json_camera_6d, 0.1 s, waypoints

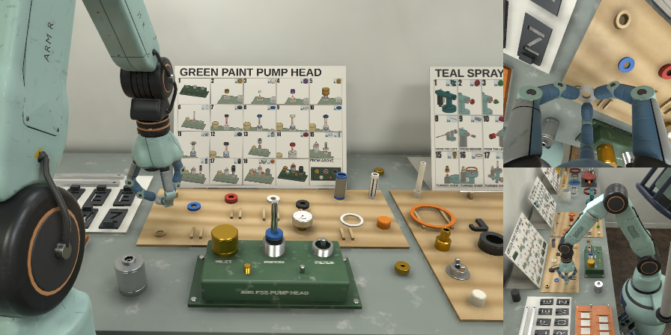R -180 66 850, 1 89 46, 100 0 -2, 23, tips 0 -21 132, 17 10 133, -15 9 133. Base. Camera 501, 0 -89 -45
{"arm": {"position": [-0.180, 0.066, 0.850], "rotation": [0.020, -0.459, 0.888, 1.000, 0.003, -0.022], "gripper": 0.023, "thumb": [0.000, -0.021, 0.132], "index": [0.017, 0.010, 0.133], "middle": [-0.015, 0.009, 0.133]}, "base": [0.000, 0.000, 0.000]}

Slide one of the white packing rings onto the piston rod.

{"arm": {"position": [-0.182, 0.015, 0.807], "rotation": [0.021, -0.455, 0.890, 1.000, 0.003, -0.022], "gripper": 0.008, "thumb": [0.000, -0.014, 0.129], "index": [0.007, 0.005, 0.126], "middle": [-0.005, 0.004, 0.127]}, "base": [0.000, 0.000, 0.000]}
